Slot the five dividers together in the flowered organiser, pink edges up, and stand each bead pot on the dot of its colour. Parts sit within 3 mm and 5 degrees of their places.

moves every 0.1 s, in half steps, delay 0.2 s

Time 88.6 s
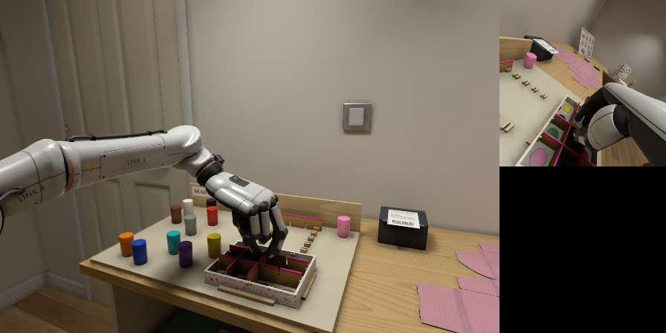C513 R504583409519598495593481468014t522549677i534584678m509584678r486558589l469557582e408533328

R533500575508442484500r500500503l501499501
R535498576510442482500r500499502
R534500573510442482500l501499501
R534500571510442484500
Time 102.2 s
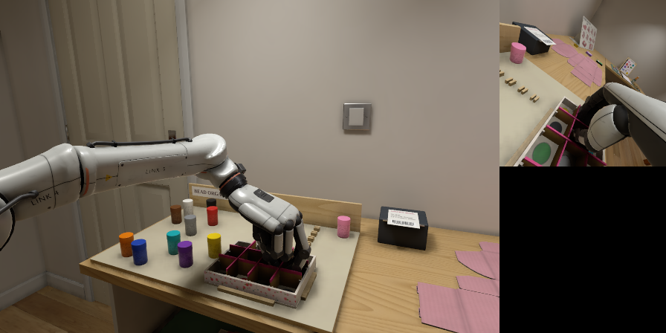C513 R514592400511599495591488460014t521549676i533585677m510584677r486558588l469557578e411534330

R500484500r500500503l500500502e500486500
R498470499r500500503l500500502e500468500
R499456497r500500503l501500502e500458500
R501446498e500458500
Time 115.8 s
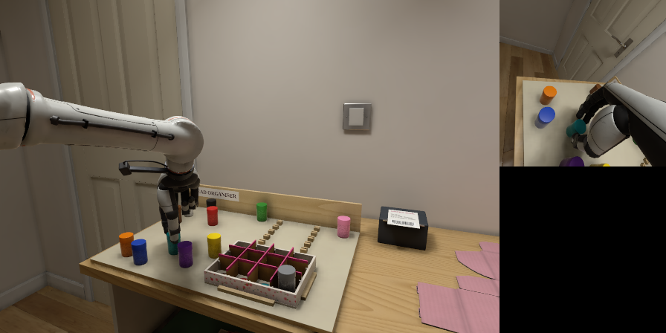C513 R445585433500600500465500594032t522539676i533593678m509591678r486557593l470555585e403508319

Rt500499500i500496500m500501500
Ri500496500
Rt500501500i500501500m500498499
Rt501514497i499496498m500492497r500500498l501501498
Rt502522494i499492497m499489496r500500496l501501496
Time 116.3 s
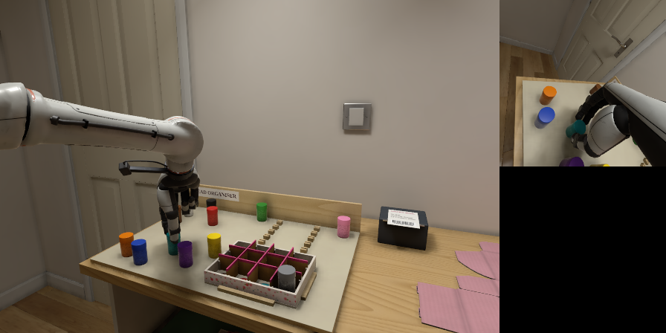C513 R445585433500600500465500594030t522537677i533588678m509590678r486557593l470555585e403508320

Rt501523494i499490497m499488496r500500496
R501494498t501524493i499489497m499487495r499500496l501501496
R501472498t501524493i498489497r499500496l501501496
R503446497t502525493r500501496
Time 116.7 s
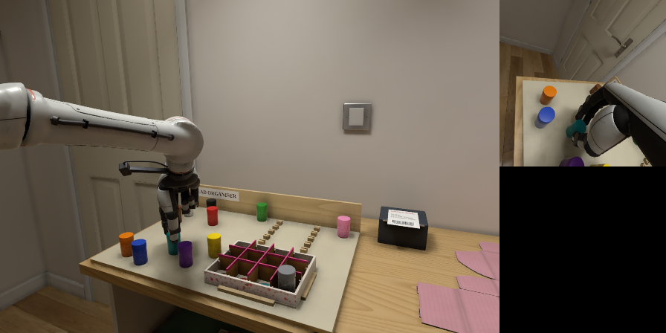C513 R445585433500600500465500594026t522541676i534588677m509588678r486557589l470556581e403508320

R517428487t502527492i498488496m499486494r500501496l500501497
R535424472t502529491i498487496m499485494r500501496l500501497
R560438455t502532489i498485495m499483493r500501496l500501497
R577460442500500500500t502533489l500501497
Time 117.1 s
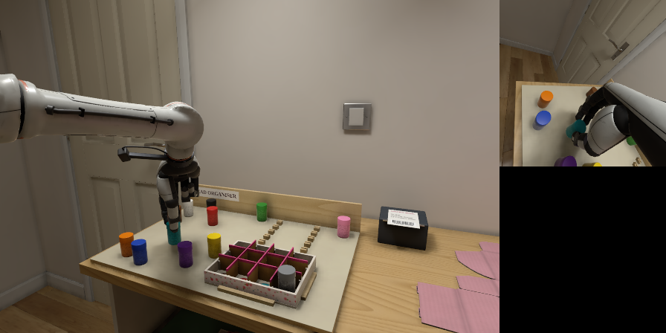C513 R447574431500600500465500594025t522541676i533588678m508588678r486558584l470558576e403507318

R585482439r499502498
R588494437r499502498l500501498
R588500436
R588502436
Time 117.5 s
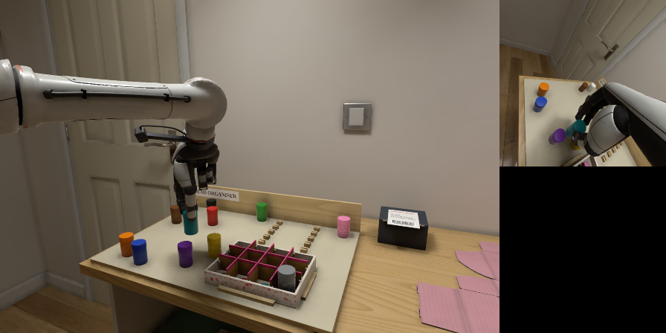C513 R464566420500600502465499594025t522542676i534588677m508588678r486560581l469559573e405508320

R588502436
R588502437
R588506436
R586516437
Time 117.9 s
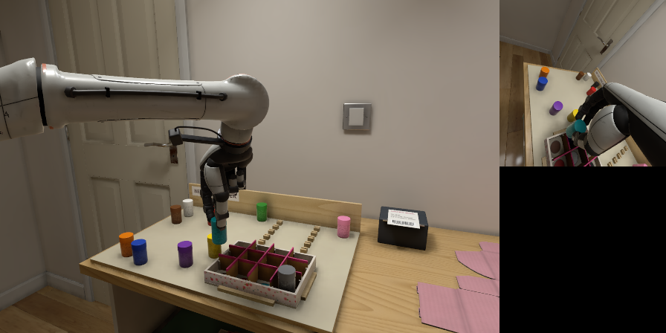C513 R483566406500600502465499594025t522542676i534588678m508588678r486560580l469560572e412508323

R574536445
R559554459
R531562477
R512560491
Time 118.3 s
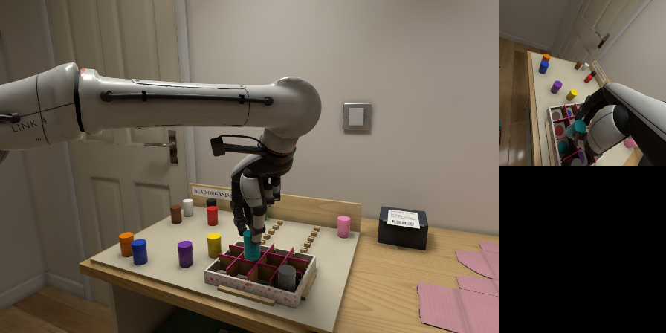C513 R501572394500600501465499594025t522542676i534588677m508588678r486560579l469560572e422510325

R501544498
R498530499
R496514499
R498504499
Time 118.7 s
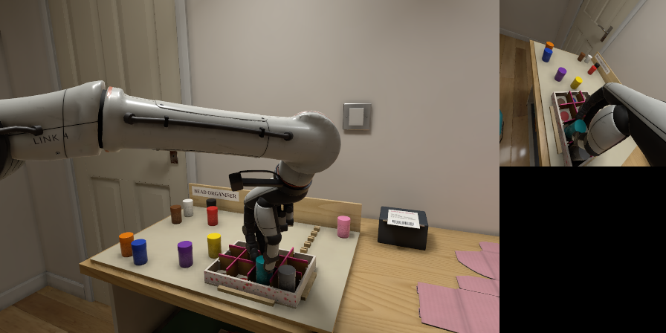C513 R504583392500600500465500594025t522542676i534588678m508588678r486560579l469560572e424511326

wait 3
R498500499t501517496i499492498m500491497
R496500501t501500500i500499500m500499500
Rt500499500i500501500m500501500
R498502499t500499500i500502500m500502500
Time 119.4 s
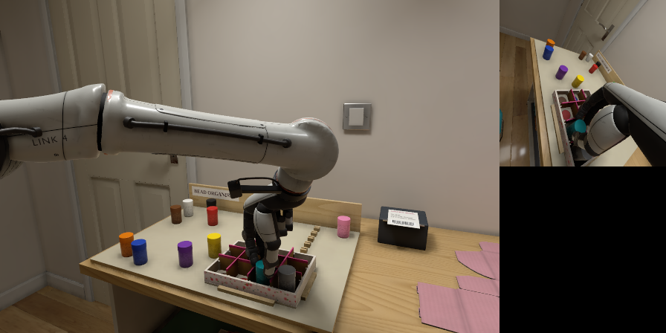C513 R503584392500600500465500594026t522541677i534588678m508588678r486560579l469560572e423510326

Rt500499500i500503500m500502500
Rt500498500i500503500m500503500
Rt500496500i500507500m500508500r500500504l501498504
Ri500507500m501508499r500498505l500498504
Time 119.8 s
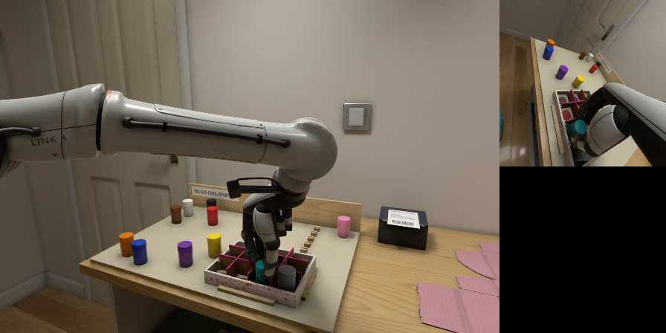C513 R503584392500600500465500594030t522538677i534590678m508590678r486560579l469560572e423510326

Rt500496500i500506501m501507500r500496506l501497508
Rm501501500r500498507l500499505
R500494500t500493500i500503500m500503500r500499506l500500504
R497476501m500502500r500501505l501500502
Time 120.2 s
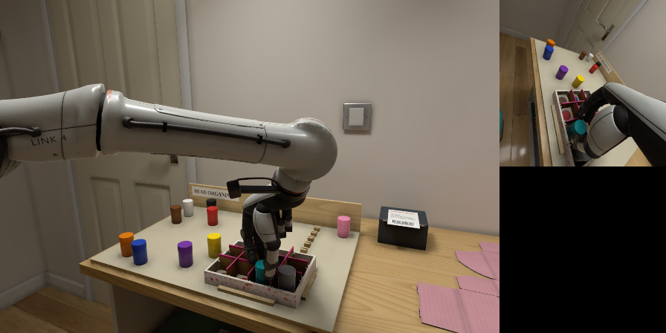C513 R503584392500600500465500594042t521535676i534598678m509599678r486557586l469556579e423510326

R495460509t500498500r500500503l501500502
R482460538502502501500t500502500r500500503l501500502
R470476568500506500500l500500502
R461490586500508500500t500502500l500499502
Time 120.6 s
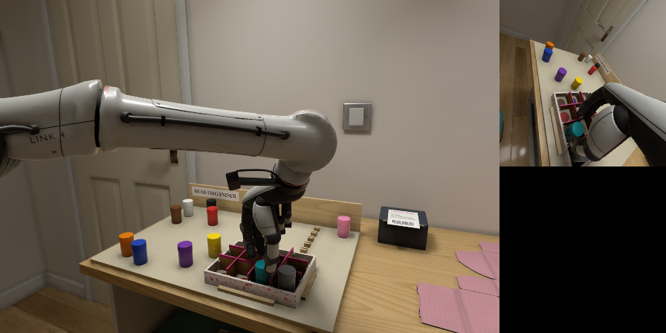C513 R502579394500600501465500594049t521530677i534600678m509601678r486557592l469557582e422510326

R457496593500508500500
R455498597503508499500l501499501
R455498597503508499500
R455498597503510499500
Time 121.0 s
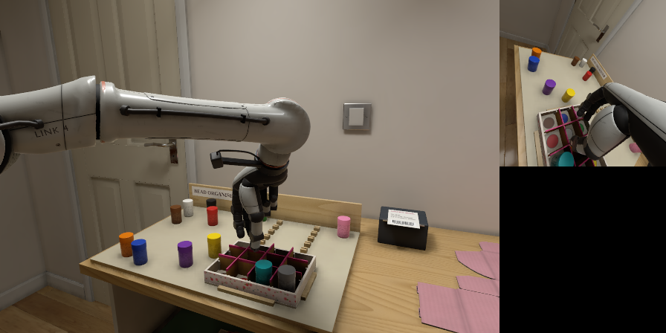C513 R494577413500600499470501596047t522532677i534600678m509601678r486557594l469556584e420510329

R455498597503510499500
R455498597504508499500
R455498599504508499500
R458498595504508499500
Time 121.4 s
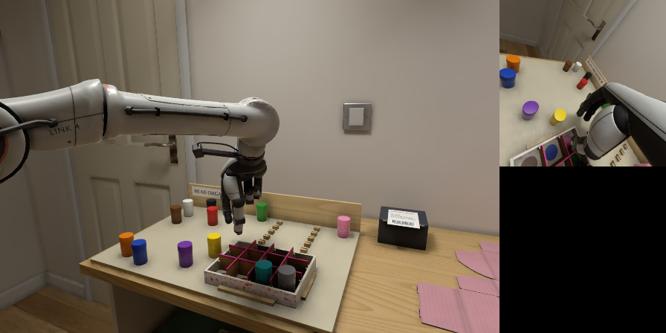C513 R484577434500600499477501597047t522532677i534600678m509601678r486557594l470555585e421511335

R455498597504508499500
R456500595503508499500
R455498597503508499500
R458498595504510499500
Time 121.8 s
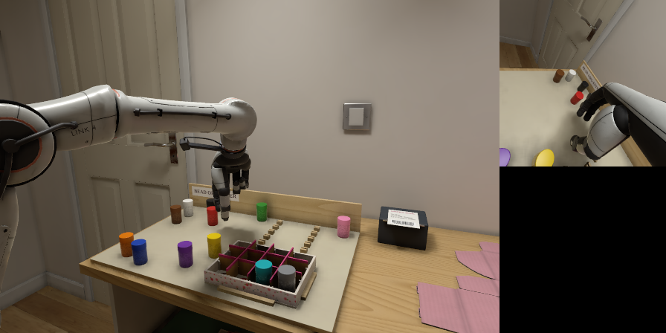C513 R475577455499600499483501598047t522532677i534600678m509601678r486557594l470555585e422514344

R463500587504508499500
R470504568504506499500
R481508542
R491504518
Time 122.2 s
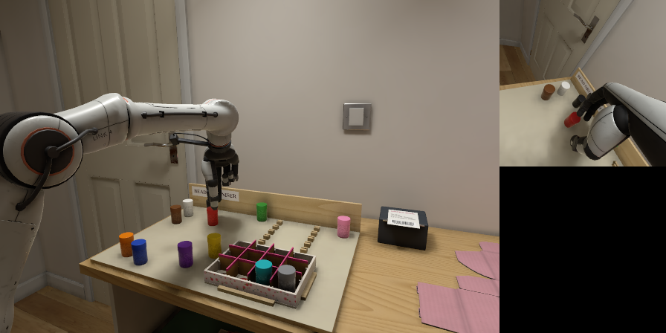C513 R466577475500600499489501599047t522533677i534600678m509601678r486557594l470555585e423518354

R499500504
hold
hold
hold
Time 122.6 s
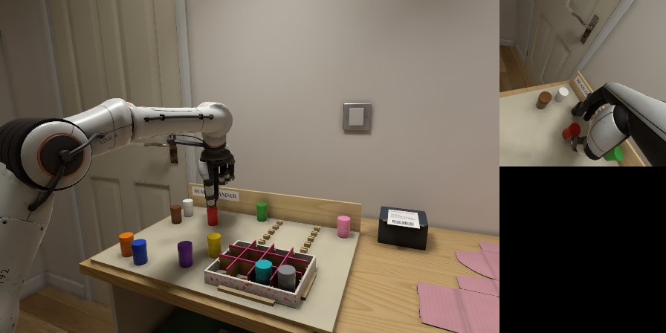C513 R464578479500600500490500599047t522533677i534600678m509601678r486557594l470555585e423519355

hold
hold
R499514497500502500500t500503500i500497500m500497500
R499530497t500505500i500495500m500495500
R501534498
